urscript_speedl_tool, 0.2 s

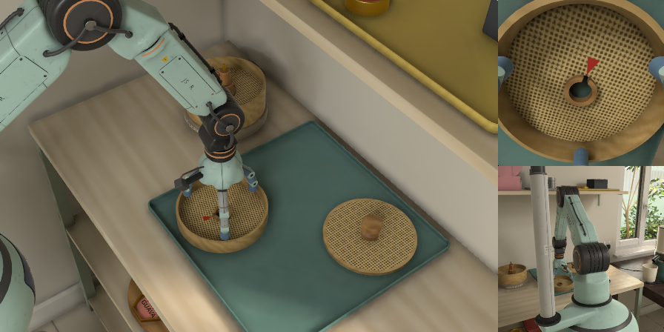R -57 1077 907, -1 100 -1, -10 0 99, 140, tips 0 -78 147, 67 39 146, -67 39 146. Base. Camera 1122, 0 73 68, 100 0 0

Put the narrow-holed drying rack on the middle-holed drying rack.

speedl(in_tool([0.000, 0.001, 0.049, 0.00, 0.00, 0.00]), a=5)
rq_move(0)
set_thumb([0.000, -0.019, -0.003])
set_index([0.023, 0.013, -0.003])
set_middle([-0.019, 0.009, -0.003])
set_base([0.000, 0.000, 0.00])
